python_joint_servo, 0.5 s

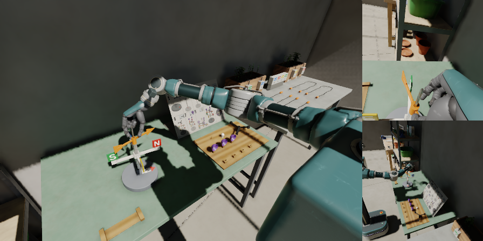R joints 77 11 -70 52 103 -66 -20, 638 107 248, -32 21 -92, 52 86 2, 16, tips 15 25 125, 15 69 126, 6 43 74, -10 40 66, -21 39 59. Torso joints 731. Base. Camera 88 270 683, 67 -49 -56, -58 -81 2
arm.servo_j([1.340, 0.190, -1.229, 0.904, 1.793, -1.156, -0.344])
arm.gripper.move(0.016)
arm.move_thumb(0.015, 0.025, 0.125)
arm.move_index(0.015, 0.069, 0.126)
arm.move_middle(0.006, 0.043, 0.074)
arm.move_ring(-0.010, 0.040, 0.066)
arm.move_little(-0.021, 0.039, 0.059)
torso.move(0.731)
base.move(0.000, 0.000, 0.000)

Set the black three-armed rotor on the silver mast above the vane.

arm.servo_j([1.368, 0.178, -1.212, 0.852, 1.806, -1.194, -0.370])
arm.gripper.move(0.018)
arm.move_thumb(0.015, 0.023, 0.125)
arm.move_index(0.015, 0.070, 0.126)
arm.move_ring(-0.010, 0.041, 0.065)
arm.move_little(-0.022, 0.039, 0.059)
